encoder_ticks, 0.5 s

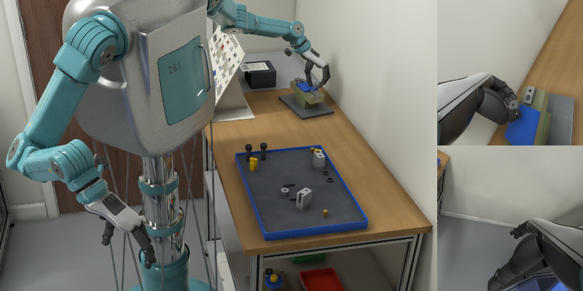R joints -22 29 46 124 53 -83 -15, 287 -482 1093, 0 0 -100, 100 0 0, 96, tips 15 -12 123, 21 106 124, 4 106 125. L joints -20 54 35 45 91 -48 -58, 211 742 959, -1 0 -100, -96 -28 1, 20, tips 15 -29 125, 24 -64 125, 7 -64 125. Torso joints 514. Base. Camera 910 -1150 1888, -44 73 -52, 86 51 -1
1794,2377,2570,3454,2649,1105,1877,96,15,-12,123,21,106,124,4,106,125,1823,2657,2443,2560,3084,1501,1391,20,15,-29,125,24,-64,125,7,-64,125,514,0,0,2048

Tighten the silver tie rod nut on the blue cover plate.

1794,2377,2570,3454,2649,1105,1878,96,15,-12,123,21,106,124,4,106,125,1747,2566,2472,2839,2508,1556,2292,26,16,-27,124,24,-68,125,7,-68,125,514,0,0,2048
